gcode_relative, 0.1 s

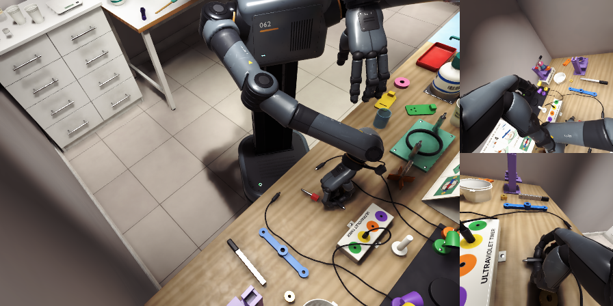R 584 72 6, 38 9 -92, 5 -100 -8, 0, tips 16 35 107, 25 57 108, 6 45 64, -13 42 57. L 510 47 461, 0 0 -100, -100 0 0, 96, tips 17 13 122, 29 -106 123, 6 -107 125, -18 -107 121. Base. Camera 996 -217 911, -60 -2 -80, 11 99 -12

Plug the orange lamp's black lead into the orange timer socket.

T1 G91 G1 X-0.1 Y-0.2 Z2.8
